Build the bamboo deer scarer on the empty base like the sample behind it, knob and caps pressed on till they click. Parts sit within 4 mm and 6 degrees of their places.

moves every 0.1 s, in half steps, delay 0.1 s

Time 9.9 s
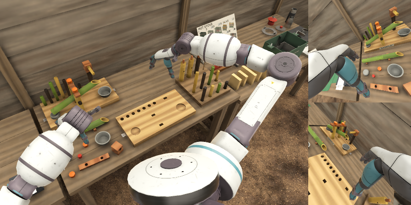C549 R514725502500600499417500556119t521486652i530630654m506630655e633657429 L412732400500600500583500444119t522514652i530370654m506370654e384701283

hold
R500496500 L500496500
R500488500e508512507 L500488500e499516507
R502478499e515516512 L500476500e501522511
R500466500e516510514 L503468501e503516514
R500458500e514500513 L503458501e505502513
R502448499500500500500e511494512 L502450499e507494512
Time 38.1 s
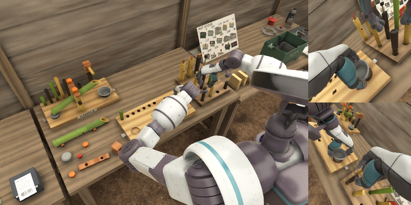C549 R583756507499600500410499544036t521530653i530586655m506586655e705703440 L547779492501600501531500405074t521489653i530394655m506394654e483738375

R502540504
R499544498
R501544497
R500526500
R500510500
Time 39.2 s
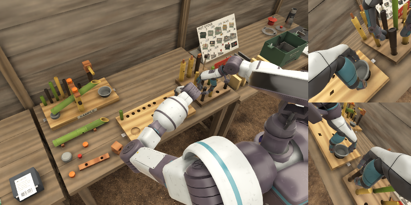C549 R584767508500600500410500544036t521530653i530586655m506586655e705707438 L548780492501600501531501405074t521489653i530394654m506394654e484739376

L501520497
L499522498
L502516499
hold
hold
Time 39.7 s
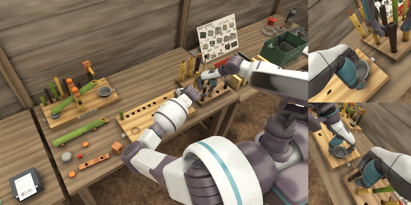C549 R584767508500600500410500544036t521530653i530586655m506586655e705707438 L548785492501600501531501405074t521489653i530394655m506395654e485741374

hold
Rt500501501i500498500m500498500 L500502500t501480498i499514499m501508499
Rt500504501i500494500m500494500 Lt500493500i500505500m500503500
Lt500501500i500499500m500499500
Rt500506500i500494500m500494500
Rt500505500i500494500m500494500 Li500499500m500499500
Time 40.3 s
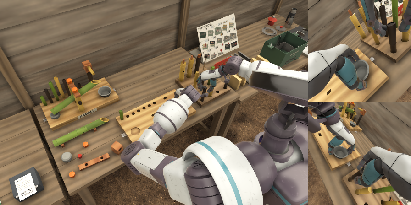C549 R584767507500600500410500544027t521533654i530581655m506581655e705707438 L548785492501600501531501405078t521492653i530393654m506394654e485741374

Rt500505500i500494500m500494500 Lt500499500i500499500m500499500
Rt500505500i500494500m500494500 Lt500502500i500497500m500497500
Rt500505500i500494500m500494500 Lt500506500i500493500m500493500
Rt500501500i500499500m500494500 Lt500508500
Rt500505499i500497499m500498499 Lt500505500i500497500
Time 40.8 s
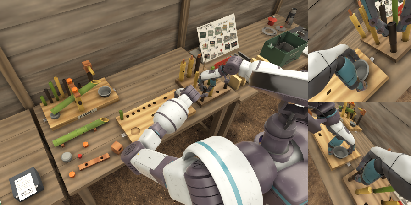C549 R584767508500600500410500544014t521539654i530574656m506573655e705707438 L548785492501600501531501405087t521496653i530388655m506388654e485741374

Rt501511497i500493498m500498498
Rt501514496i500492497m500498498 Lt500499500
R500496500m500497498 L500496500
R500480500t501513496i499491497m500495498 L500482500
R500462500i499490497 L498466501
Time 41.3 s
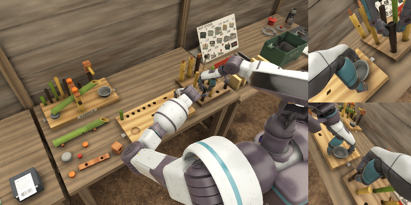C549 R584766507500600500410500544012t522541653i531573655m505573655e705707438 L548784492501600501531501405091t521498653i530386654m506386654e485741374

R500456500m501495498 L497462499
R497458499t501513497 L492468493
R487462498t501514496 L472478481e467490485
R471460493500502500500 L447482467e449488468
R441462486500504500500t501515496i499490497 L420494452e434490444
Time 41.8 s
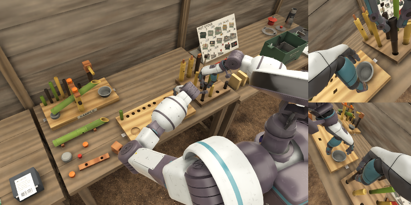C549 R582755507499600500410500545012t522540653i530573655m506572654e704704440 L543776488501600501531501405091t521498653i530386654m506386654e479738372

R414460478500506500500 L407500443e428490427
R397462473500506500500t501516495i499489496m500495498 L399502438e426486419
R395464472500508500500 L401500437e427482417
R394472470502508499500i500488496 L401498437e428478416
R393482468502508499500t501517495 L404498438e431474416
